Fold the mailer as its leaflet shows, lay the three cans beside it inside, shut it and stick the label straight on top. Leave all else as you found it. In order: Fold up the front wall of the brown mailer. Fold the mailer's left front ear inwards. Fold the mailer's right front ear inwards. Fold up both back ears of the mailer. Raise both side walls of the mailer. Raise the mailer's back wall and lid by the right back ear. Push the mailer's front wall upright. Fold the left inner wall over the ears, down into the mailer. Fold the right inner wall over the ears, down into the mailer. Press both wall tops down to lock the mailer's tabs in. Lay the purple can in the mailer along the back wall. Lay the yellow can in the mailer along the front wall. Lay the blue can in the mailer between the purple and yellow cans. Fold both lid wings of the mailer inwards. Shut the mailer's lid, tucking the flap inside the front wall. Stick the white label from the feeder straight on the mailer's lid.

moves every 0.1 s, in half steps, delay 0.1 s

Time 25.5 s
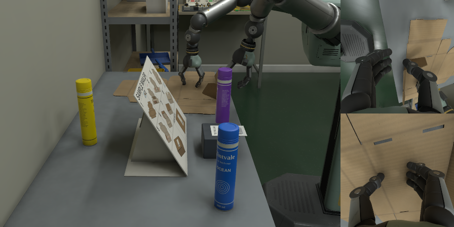C523 R529648685500600500597500475049t500460645i523529646m500527646r477528646e589547719 L568623617475597506405474520025t500522645i523480646m500480646r477479647e581522548

R550524493499514493500t500519497i500494499m500495499r500495499
R537524496t500528494i500491499m500492499r500491499
hold
Rt500519496i500497500m500498500r500497500
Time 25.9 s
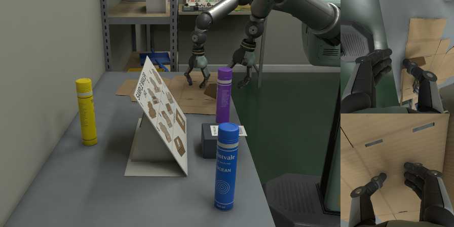C523 R534649683500600499595500469027t500475642i523520644m500520644r477521644e590547723 L568623617475597506405474520025t500522645i523480646m500480646r477479647e581522548

R509522504499502493500t500506500i500503501m500504501r500503501
Rt500496502i500507502m500508502r500507502
Rt500492504i500508503m500509503r500508503
R507518503t500489504i500509503m500509503r500508503
